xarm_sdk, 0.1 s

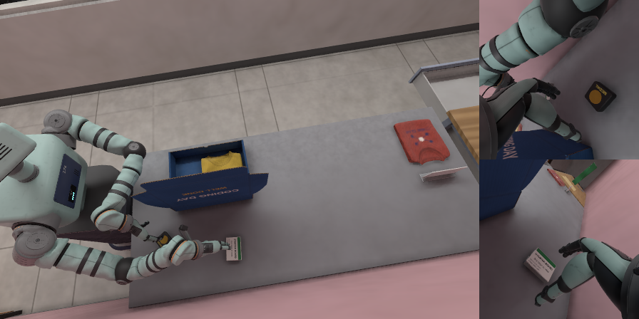R 653 -295 932, 0 0 -100, 100 -5 0, 81, tips 12 -10 103, 18 88 105, 3 89 105. L 398 -203 927, 28 24 -93, -66 75 0, 76, tips 13 5 105, 18 -84 105, 4 -84 106. Base. Camera 799 -353 1889, -1 40 -92, 99 -11 -6
right.set_servo_cartesian([653.0, -294.7, 932.5, -180.0, 0.0, 87.1])
right.set_gripper_position(850)
right.move_thumb(12.4, -10.0, 103.3)
right.move_index(17.7, 87.9, 104.7)
right.move_middle(3.2, 88.8, 105.4)
left.set_servo_cartesian([397.7, -203.0, 927.0, -179.9, 21.8, -138.9])
left.set_gripper_position(806)
left.move_thumb(12.6, 5.1, 104.8)
left.move_index(17.9, -83.8, 105.2)
left.move_middle(3.8, -84.0, 105.5)
base.move(0.0, 0.0, 0.0)

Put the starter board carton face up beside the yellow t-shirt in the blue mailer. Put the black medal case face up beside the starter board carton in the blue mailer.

right.set_servo_cartesian([659.0, -295.4, 928.3, -180.0, 0.0, 87.1])
right.move_thumb(12.4, -9.0, 103.3)
right.move_index(17.7, 88.1, 104.6)
right.move_middle(3.3, 87.8, 105.4)
left.set_servo_cartesian([398.4, -206.0, 922.7, -179.9, 21.8, -138.9])
left.set_gripper_position(807)
left.move_thumb(12.6, 5.2, 104.9)
left.move_index(17.7, -83.0, 105.7)
left.move_middle(3.8, -84.2, 105.5)
